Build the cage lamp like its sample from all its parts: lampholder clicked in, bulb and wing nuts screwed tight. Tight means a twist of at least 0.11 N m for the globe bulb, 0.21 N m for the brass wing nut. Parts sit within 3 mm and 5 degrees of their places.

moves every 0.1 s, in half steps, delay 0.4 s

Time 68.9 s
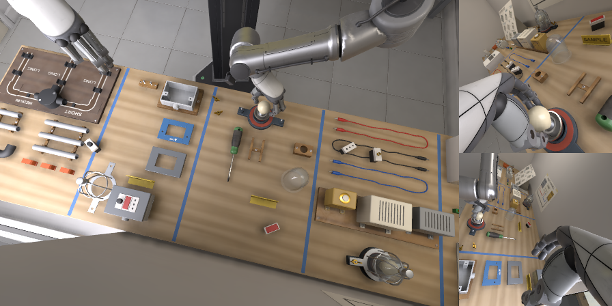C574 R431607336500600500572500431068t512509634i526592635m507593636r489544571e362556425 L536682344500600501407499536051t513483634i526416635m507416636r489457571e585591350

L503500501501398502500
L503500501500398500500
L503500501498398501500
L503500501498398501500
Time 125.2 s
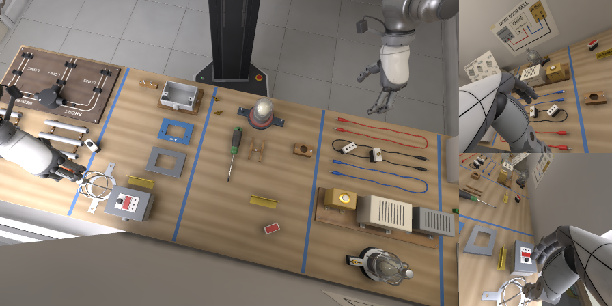C574 R399655282501600501578500437046t514520634i526582636m507582635r489543571e382595380 L607648339500600500473500596087t510501634i526398636m507398635r489456571e654544410

hold
hold
hold
hold
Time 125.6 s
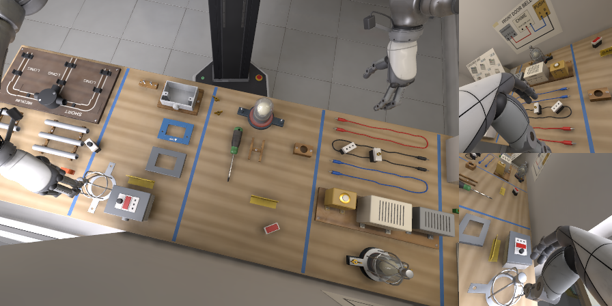C574 R396660276500600501578500437046t514520634i526582636m507582635r489543571e387597375 L609647339500600501472499596087t510501634i526398636m507398635r489456571e655544411

L500500500
hold
hold
L499498503
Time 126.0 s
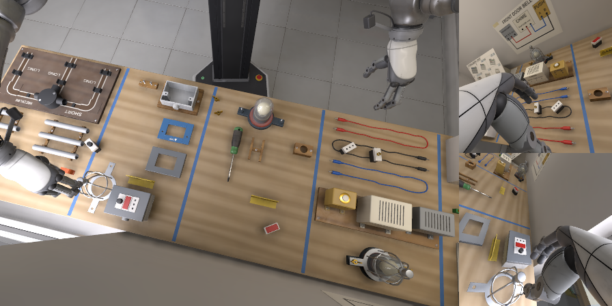C574 R396660276500600500578500437046t514520634i526582636m507582635r489543571e387597375 L609647340500600500472500596087t510501634i526398636m507398635r489456571e655544411

hold
hold
R503530505
R504558509 L501498502
R503556507
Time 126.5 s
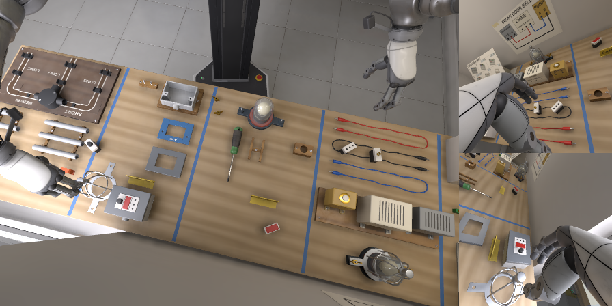C574 R396660276500600500578500437046t514520634i526582636m507582635r489543571e387597375 L609647339500600500472500596087t510501634i526398636m507398635r489456571e654544411

R502538504e520516486
R502518504e515506486
R502504504e511502490
hold
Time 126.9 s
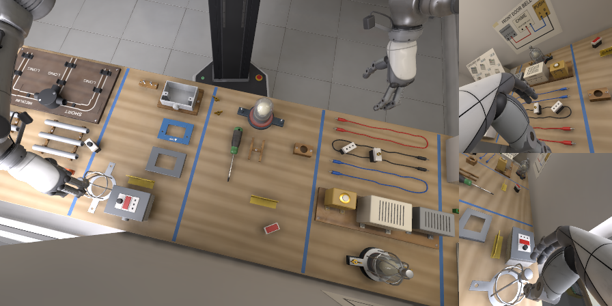C574 R396669277500600500578500437046t514520634i526582636m507582635r489543571e389602375 L609647339500600501472500596087t510501634i526398636m507398635r489456571e654544411

hold
hold
hold
R502496504
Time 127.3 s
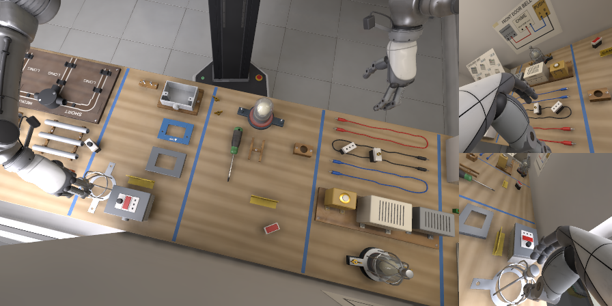C574 R396672277500600500578500437046t514520634i526582636m507582635r489543571e390602374 L609647339500600501472500596087t510501634i526398636m507398635r489456571e654544411

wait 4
Rt500501500i500498500m500499500
Rt501505500i500495500m500495500
Ri500495500
Ri500495500m500495500
Rt501503500i500494500m500495500
Rt500503500i500494500
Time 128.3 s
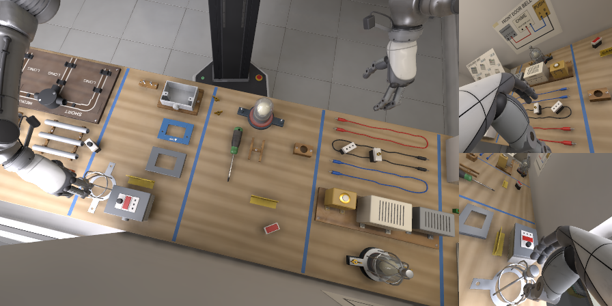C574 R396672277500600500578500437045t514521634i526581636m507581635r489543571e390602374 L609647339500600501472500596087t510501634i526398636m507398635r489456571e654544411

Rt500503500i500494500m500495500
Rt501503500i500494500m500495500
Rt501503500i500494500
Rt501504500i500494500m500495500
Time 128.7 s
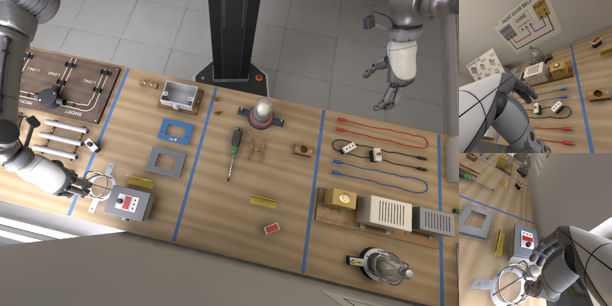C574 R396672277500600500578500437032t514526634i526574636m507575635r489543571e390602374 L609647339500600501472500596087t510501634i526398636m507398635r489456571e654544411

Ri500494499m500495500
Rt501504500i500494499m500495500
Rt500501500i500499499m500495500
Rt500499500m500495500
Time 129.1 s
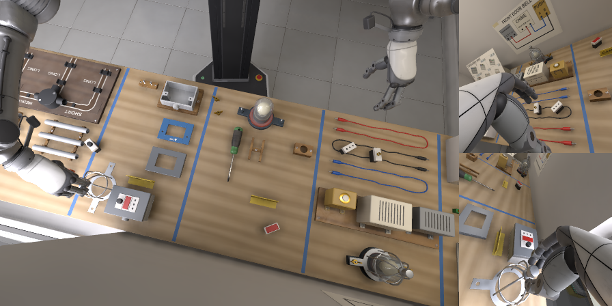C574 R396672277500600500578500437023t515529634i526566636m507569635r489543571e390602374 L609647339500600501472500596087t510501634i526398636m507398635r489456571e654544411

Rt500502500i499499500m500499500
Rt501511498i499494499m500497498r500500498
Rt502519495i498491498m499494497r500500497
Rt502518495m499494497r500500497
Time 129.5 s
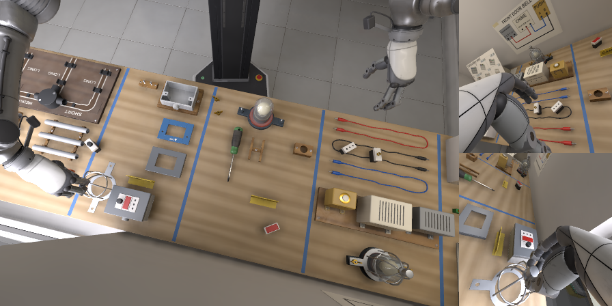C574 R396672277500600500578500437017t515530634i526564635m507563636r489543571e390602374 L609647339500600501472500596087t510501634i526398636m507398635r489456571e654544411

Rt502517495i498490497m499492497r500500497
Rt501517495r500500497
Rt501517495m500493497r500500497
Rt501517495r500500497
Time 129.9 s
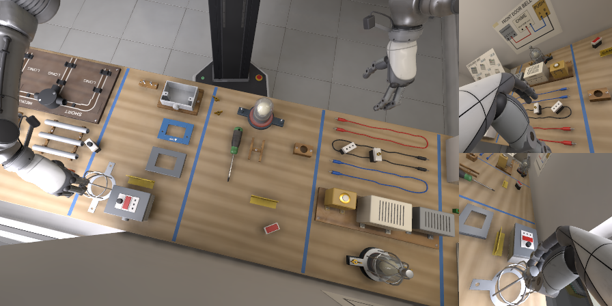C574 R396672277500600500578500437014t516533634i525563636m506563635r489544569e390602374 L609647339500600500472500596087t510501634i526398636m507398635r489456571e654544411

Rt501517495r500501497
R502494504t501517495r500501497
R502482504t501517495r500501497
R502464504t501517495r500501498
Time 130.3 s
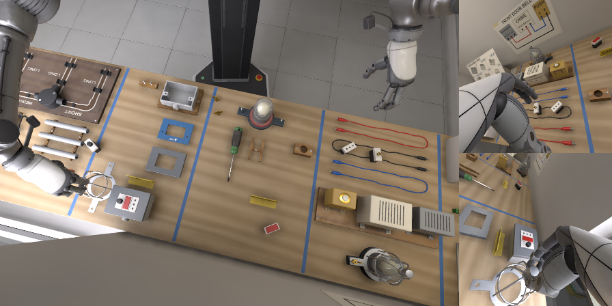C574 R396672277500600500578500437014t516532634i526562636m506562635r489544565e390602374 L609647339500600501472500596087t510501634i526398636m507398635r489456571e654544411

R508436507500498500500t501518494i498490496r500501498
R517416512500494500500t501520494i498489496m500493497r500502499
R537412522500488500500t501522493i498488495m500492496
R560422533499480498500t502523492i497487495m500491495e479464512
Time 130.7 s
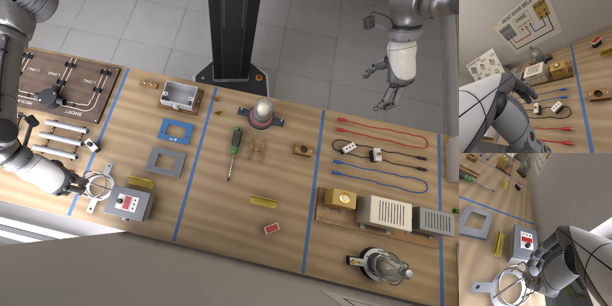C574 R396669277500600500578500437014t516532634i526562636m506562635r489545561e388601375 L609647339500600501472499596087t510501634i526398636m507398635r489456571e654544411

R582440543499474498500t502523492
R594458548502470499500t502523492m499491496
R600476552502468499500t502523492
R602482551501468497500t501523492
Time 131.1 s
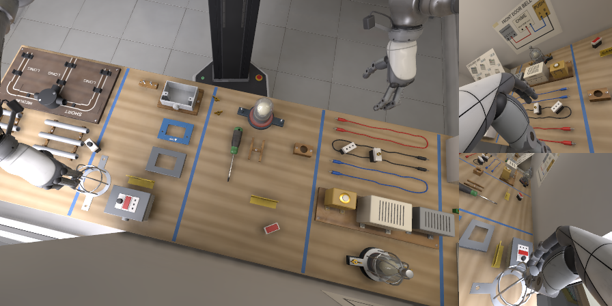C574 R404652281500600500583500444013t516533634i526562636m507562635r489547560e382592380 L609647339500600501472500596087t510501634i526398636m507398635r489456571e654544411

R605486552501466497500t501523493e510502489
R603488553502466499500t501523493e516498481
R603488553502466499500t501523493e520502477
R603490553501468497500t501523492e522506476
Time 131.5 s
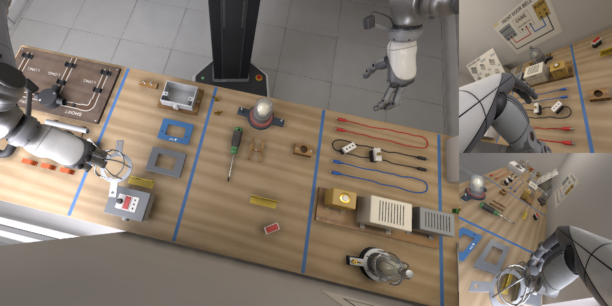C574 R425645291500600500594500465013t516533634i525562636m506562635r489547560e379591382 L609647339500600501472499596087t510501634i526398636m507398635r489456571e654544411

R604490550499468498500t501523492
R604488550500466500500t501523492
R602488551502466499500t501523492
R603488553502468499500t501523492
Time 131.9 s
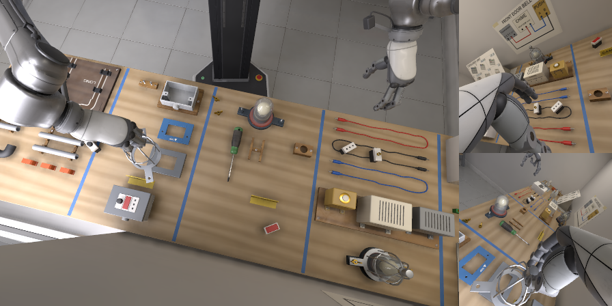C574 R447643302500600500599500489013t516533634i525562636m506562635r489547560e382590379 L609647339500600501472499596087t510501634i526398636m507398635r489456571e654544411

R601488554502468499500t501523492
R600488552501468497500t501523492e553506457
R600488552499468498500t501523492e557504457
R600486552500468500500t500523492e565506455
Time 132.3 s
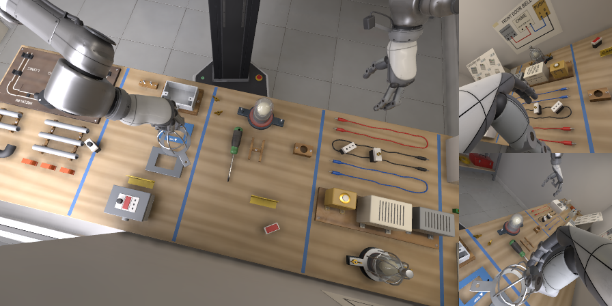C574 R470641312499600500599501514013t516533634i525562636m506562635r489547560e389592372 L609647339500600501472500596087t510501634i526398636m507398635r489456571e654544411

R598488553502468499500t500523492e573504454
R598488551502468499500t500523492
R599486550499468498500t500522492
R600488552499468498500t500522492
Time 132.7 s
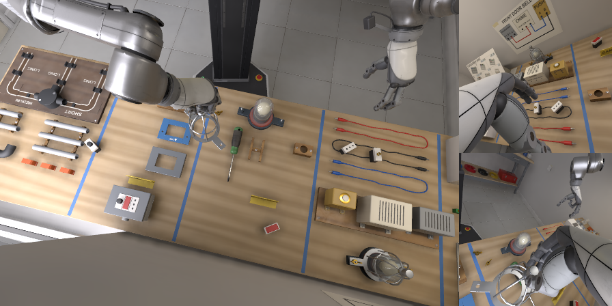C574 R493639323500600500593500538013t516533634i525562636m506562635r489547560e401593363 L609647339500600500472500596087t510501634i526398636m507398635r489456571e654544411

R598488553500468500500t500522492i498486494
R596488552500468500500t500523492
R587492547501470497500t500523492e593496476
R573498541501476497500t500523492
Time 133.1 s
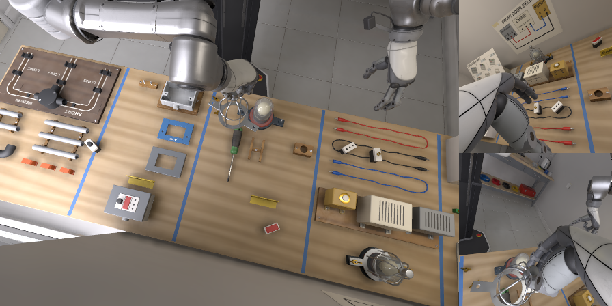C574 R515637334500600500581500559013t516533634i525562636m506562635r489547560e419594354 L609647339500600501472499596087t510501634i526398636m507398635r489456571e654544411

R543512524499486498500t500522492i496487495
R511524510t500522492
R496520502t500523492
Rt500522492
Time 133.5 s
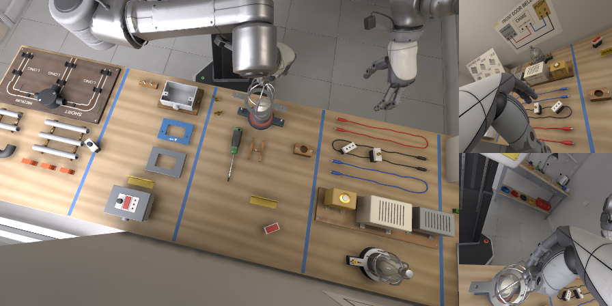C574 R535636343500600500566500575013t516533634i527562635m506562635r489547560e438593348 L609647339500600501472499596087t510501634i526398636m507398635r489456571e654544411

Rt500522492m500492496
Rt500522492
Rt500522492
R499506503502504499500t500522492i497486494
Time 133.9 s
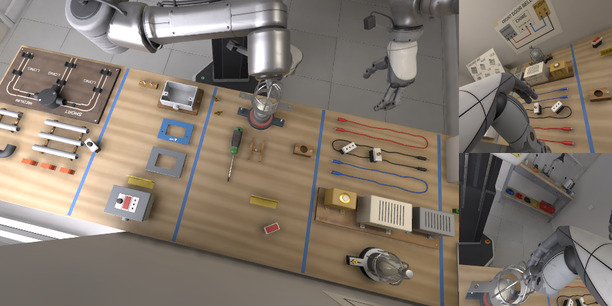C574 R536640344500600500564500577013t516533634i526562636m506562635r489547560e440596348 L609647339500600501472500596087t510501634i526398636m507398635r489456571e654544411

R498518501504508498500t499522493
R496534502t499522493
R496546502500502500500t499522493
R499550503t499523493
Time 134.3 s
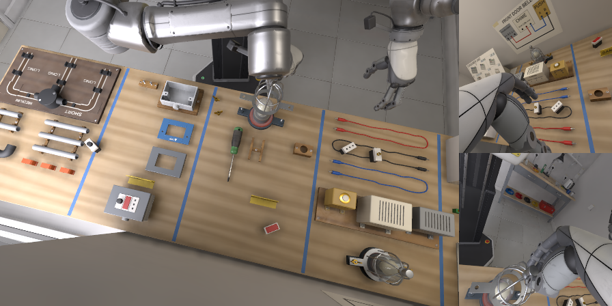C574 R537641344500600501565499576013t516533634i526562636m507562635r489547560e440596349 L609647339500600500472500596087t510501634i526398636m507398635r489456571e654544411

R497550504t499523493
R497548504t499523492
R497546504t499523492
R496534502t499523492
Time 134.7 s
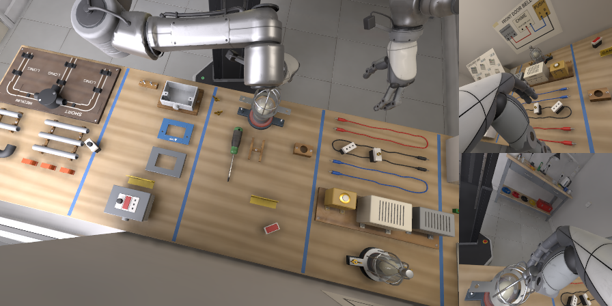C574 R537650344500600502567498574013t516533634i525562635m507562635r489547560e440603350 L609647339500600501472500596087t510501634i526398636m507398635r489456571e654544411

R497520504t499523492
R499506503t499523492
Rt499523492m500492497
Rt499523492
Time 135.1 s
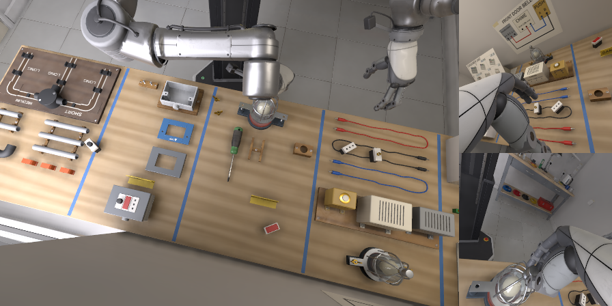C574 R537660344501600502567498574013t516533634i525562635m507562635r489547560e440608352 L609647339500600501472500596087t510501634i526398636m507398635r489456571e654544411

Rt499522493
Rt499522492
Rt499522492
R495498503t499522492
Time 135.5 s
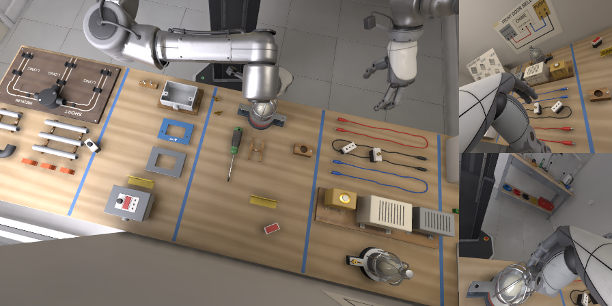C574 R537662344501600502567498574013t516533634i525562635m507562635r489547560e440609352 L609647339500600501472500596087t510501634i526398636m507398635r489456571e654544411

Rt499522492
Rt499522492
R496496502t499522493
Rt499522493
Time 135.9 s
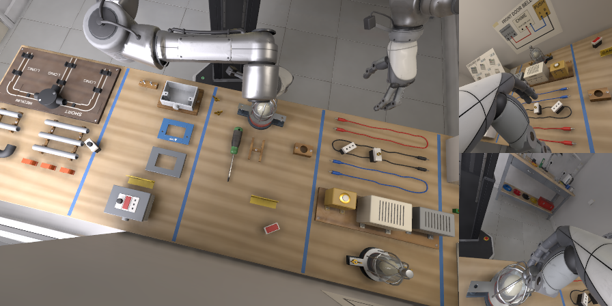C574 R537662344501600502567498574013t516533634i525562635m507562635r489547560e440609352 L609647339500600501472500596087t510501634i526398636m507398635r489456571e654544411

Rt499522493
R499498503t499522493
R501500502500502500500t499523493
R501502502t499523493
R499504503t498523492
R499508503t498523492e504502500
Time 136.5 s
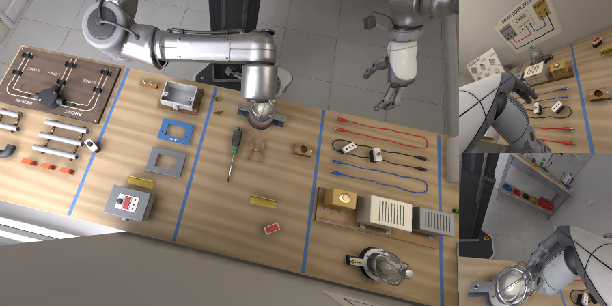C574 R536662344501600502567498574013t516533634i525562635m507562635r489547560e440609352 L609647339500600501472500596087t510501634i526398636m507398635r489456571e654544411

R499510503500502500500t498523492e504500500
R499514503t498522493
R498520501t498523492
R500522500t498523492i498487495m499493497
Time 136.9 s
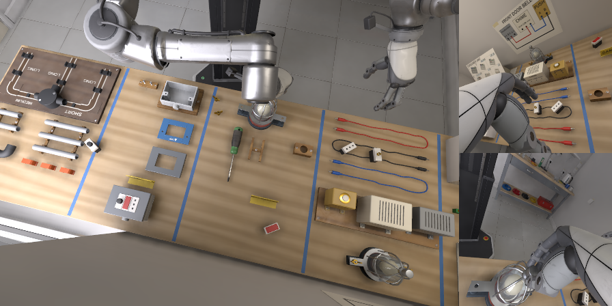C574 R537663344501600502567498574013t516533634i525562635m507562635r489547560e440610352 L609647339500600501472500596087t510501634i526398636m507398635r489456571e654544411

R502522499t502524492i498489496m499491496
R504520498t502524492
Rt502521493i497488496
Rt502521493
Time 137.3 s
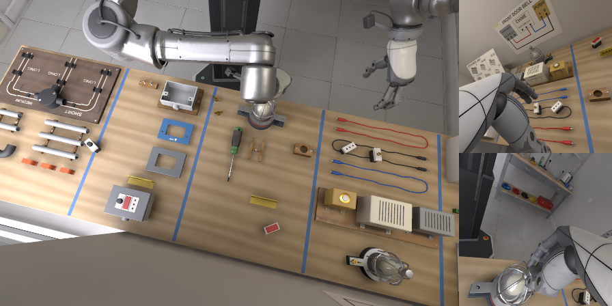C574 R536664344500600502568499573013t515532634i526561635m507561634r489547560e440610352 L609647340500600500472500596087t510501634i526398636m507398635r489456571e654544410

Rt502521493i497487495
Rt502521493m499491496
Rt501520493
Rt501521493
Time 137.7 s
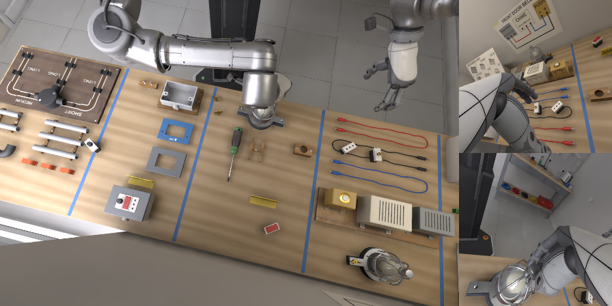C574 R537667344500600502568498573010t516535634i526561635m507560634r489547560e441611353 L609647339500600501472499596087t510501634i526398636m507398635r489456571e654544411

Rt501521493m500492496
Rt501521493
Rt501521493
Rt501521493
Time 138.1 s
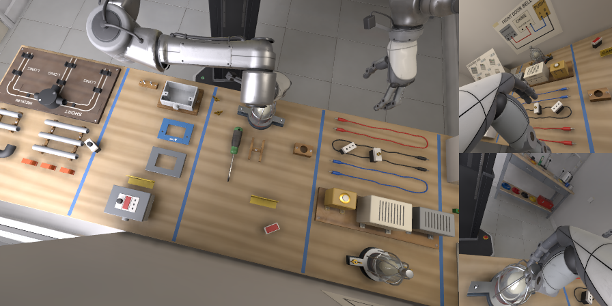C574 R537667344500600502568498573009t516535634i526561635m506559634r489547560e441611353 L609647339500600501472500596087t510501634i526398636m507398635r489456571e654544411

R498498501t501521493i497487495
Rt501516495i498490496m499494497
R499498503t500505499i499497499m500498499
Rt500499500i500501500m500501500
hold
Ri500501500m500501500
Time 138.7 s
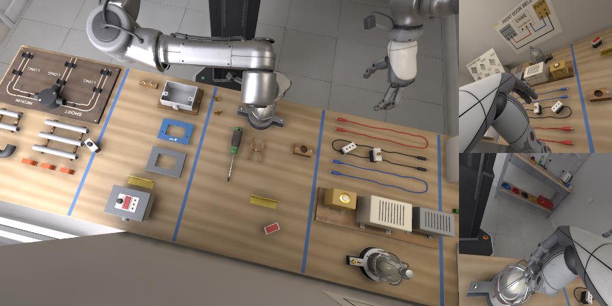C574 R537667344501600502568498573009t516535634i526561635m507559634r489547560e441611353 L609647339500600500472500596087t510501634i526398636m507398635r489456571e654544411

Rt500499500
Rt500498500i500503500m500503500
Rt499493500i500509500m500510500r500499503
Rt498489500i500514499m500516500r500499506
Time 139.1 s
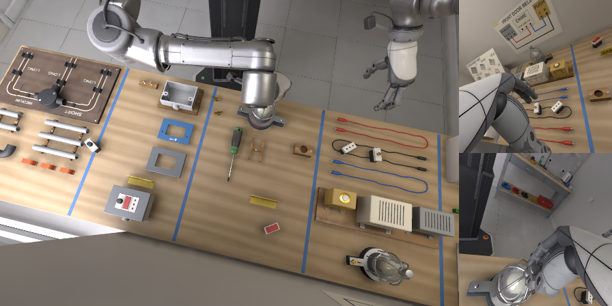C574 R537667344500600502568498573014t516533634i526564636m507562635r489547560e441611353 L609647339500600501472500596087t510501634i526398636m507398635r489456571e654544411

Rt499492500i499511500m500512501
Rt499497500r500499506
Rt500501500i500501500r500498505
Rt500502500r500498504
hold
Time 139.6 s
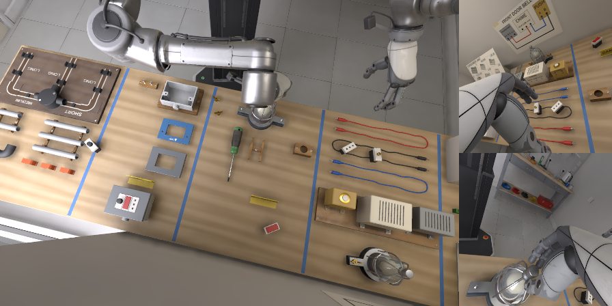C574 R537667344500600502568498573037t514523634i526576635m507576635r489546565e441611353 L609647339500600500472500596087t510501634i526398636m507398635r489456571e654544411

hold
Rr500500501
hold
R497498504
hold
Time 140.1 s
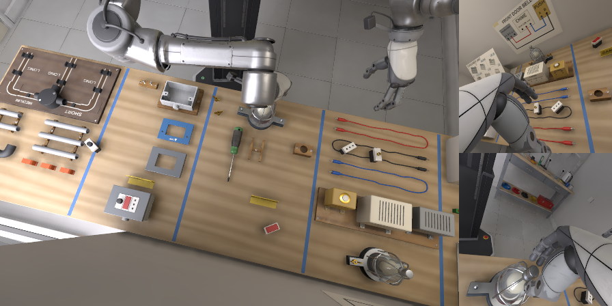C574 R537667344500600502568498573036t514524634i526577635m507577635r489544571e441611353 L609647339500600501472500596087t510501634i526398636m507398635r489456571e654544411

hold
R497464504
R497434504
R496450502
R499482503
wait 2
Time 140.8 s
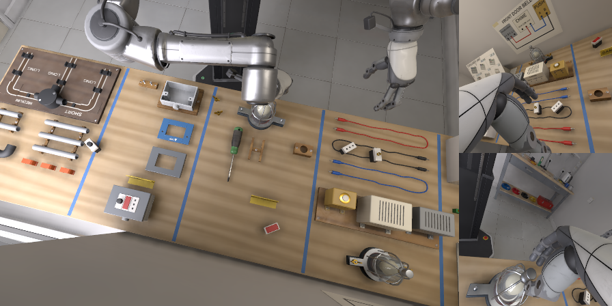C574 R537660344500600502568499573036t514524634i526577635m507577635r489544571e440608352 L609647339500600501472499596087t510501634i526398636m507398635r489456571e654544411

hold
Rt499497501i499505502m500495498
Rt498486502i497517503m499482485
Rt496474501i496528501m499472466
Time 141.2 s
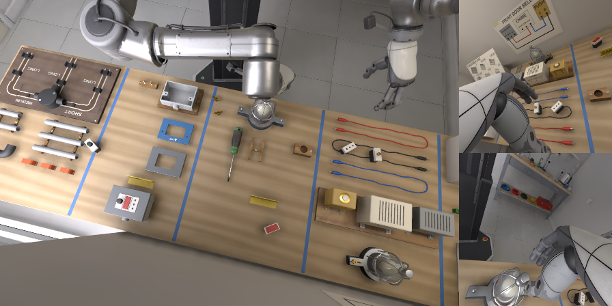C574 R537658344500600502568498573036t514524634i526577635m507577635r489544571e440607351 L609647339500600501472499596087t510501634i526398636m507398635r489456571e654544411

Rt495471498i492528497m500476456
Rt497479497i494518496m501489466
Ri495508497m501498479
Ri498503499m500500491
Rm500500495
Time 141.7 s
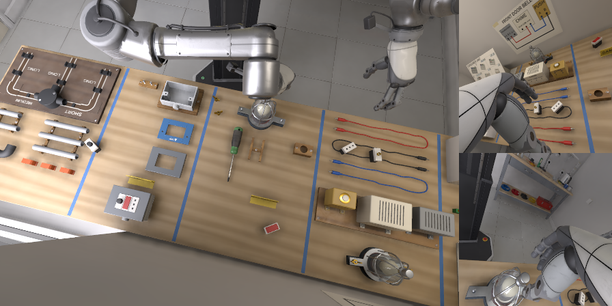C574 R537658344500600502568498573055t511506636i523599638m505553611r489544571e440607351 L609647339500600500472500596087t510501634i526398636m507398635r489456571e654544411

Rt500499500
R496492502t501504500i500492501
R496480500499504498500t501508500i499488501
R493478490500516500500t502511501i500487501
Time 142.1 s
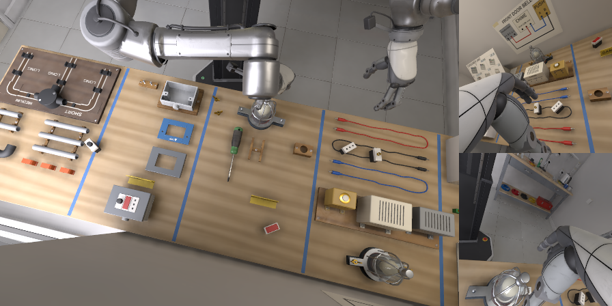C574 R537658344500600502568498573073t509491633i517612634m506547582r489544571e440607351 L609647339500600501472500596087t510501634i526398636m507398635r489456571e654544411

R486490476500536500500i500489500
R480504463498554501500i500490500
R473514457498568501500t501502498i500489500e443506514
R468520460500576500500t501505499i500489500
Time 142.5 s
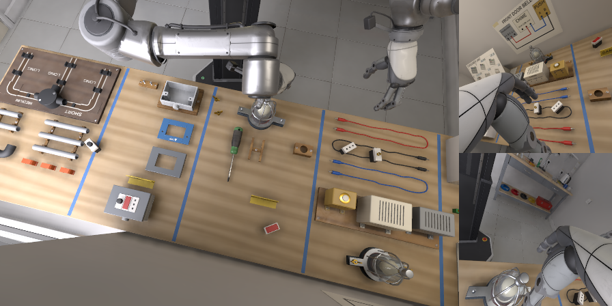C574 R537656344501600502570498571064t510495633i516602635m507547581r489544571e438606351 L609647339500600501472499596087t510501634i526398636m507398635r489456571e654544411

R464526466500578500500t501509500i500489500
R459532475498576501500t502510500i500489500
R452536488497576499500t502511500i500489500
R446540499497576499500t502510500i500493500
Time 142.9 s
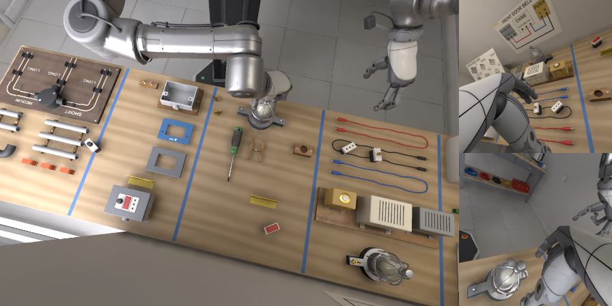C574 R532657335500600501594500535049t511503634i516589635m507547581r489544571e426607354 L609647339500600501472499596087t510501634i526398636m507398635r489456571e654544411

R438540510498576501500t502510500i500495500e454586566
R432540519498576501500t502508501i500496500
R426542531498576501500t502509500
R421544540498574501500t501506500i500499499
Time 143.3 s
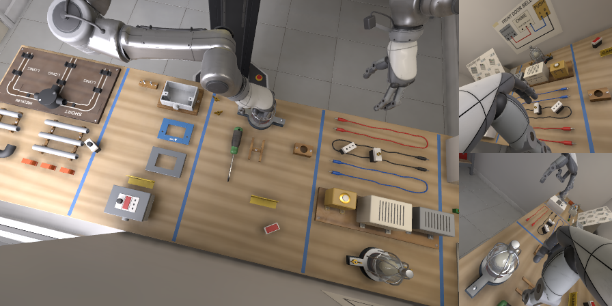C574 R523665330500600501598500478031t513515634i516576636m507547580r489544571e414618364 L609647339500600501472499596087t510501634i526398636m507398635r489456571e654544411

R418548546498574501500t500505499i500493498m500500499r500500499
R420548550499568503500t500499500i500499500m500500499r500499500
R429548547499558503500t500502500m500500499r500499500
R447544537499544503500t500504500i500499500r500501500
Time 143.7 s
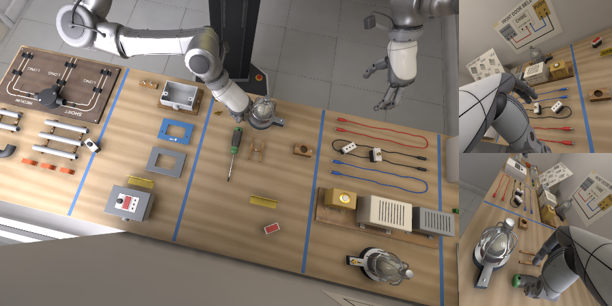C574 R508674335501600501570500429018t514526634i517572636m507547580r489544571e405637382 L609647339500600501472499596087t510501634i526398636m507398635r489456571e654544411

R465538524499528503500t501514497i501489497m500500498r500501498
R480526514499516503500t500501500i499501500m500500501r500501500
R490512507t500498501i499504501
hold
